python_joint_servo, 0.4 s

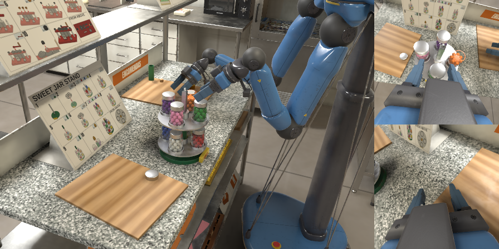R joints 0 12 101 28 -70 -34, 639 -118 954, 63 44 -64, 57 -82 0, 62. L joints 20 11 142 26 -109 -17, 504 274 1122, 71 -17 -68, -25 -97 -1, 61. Torso joints 695. Base. Camera 459 1378 1623, 7 -87 -50, -99 -11 4
right.servo_j([-0.001, 0.206, 1.755, 0.481, -1.225, -0.593])
right.gripper.move(0.062)
left.servo_j([0.352, 0.184, 2.477, 0.448, -1.895, -0.289])
left.gripper.move(0.061)
torso.move(0.695)
base.move(0.000, 0.000, 0.000)

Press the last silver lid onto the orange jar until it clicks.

left.servo_j([0.490, 0.233, 2.373, 0.466, -1.844, -0.323])
